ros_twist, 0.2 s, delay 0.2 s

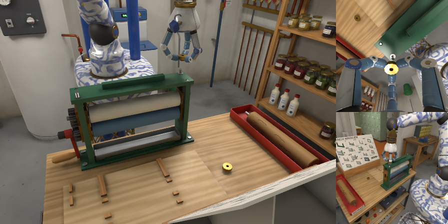R 399 174 281, 1 0 -100, -95 -31 0, 23, tips 0 -21 131, 17 8 131, -16 9 132. Base. Camera 987 -125 519, -77 34 -54, 39 92 2

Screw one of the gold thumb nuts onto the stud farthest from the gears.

twist: {linear: {x: 0.002, y: -0.001, z: -0.003}, angular: {x: 0.00, y: 0.00, z: 0.00}}
gripper: {position: 0.008}
thumb: {thumb_x: 0.000, thumb_y: 0.000, thumb_z: 0.000}
index: {index_x: 0.000, index_y: 0.000, index_z: 0.000}
middle: {middle_x: 0.000, middle_y: 0.000, middle_z: 0.000}
cmd_vel: {linear: {x: 0.000, y: 0.000}, angular: {z: 0.00}}
